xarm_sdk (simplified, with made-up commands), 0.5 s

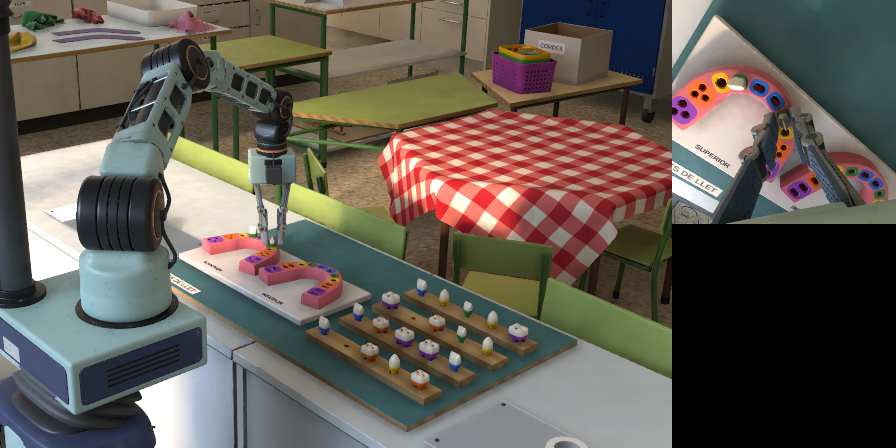R 583 345 78, 0 -1 -100, 83 -56 0, 18. Base. Camera -650 -1184 882, 63 68 -37, 74 -67 2
arm.set_servo_cartesian([583.3, 344.6, 77.8, 179.7, 0.2, 55.8])
arm.set_gripper_position(112)
base.move(0.0, 0.0, 0.0)

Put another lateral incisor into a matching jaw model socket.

arm.set_servo_cartesian([584.1, 342.6, 93.5, 179.8, 0.2, 55.8])
arm.set_gripper_position(163)
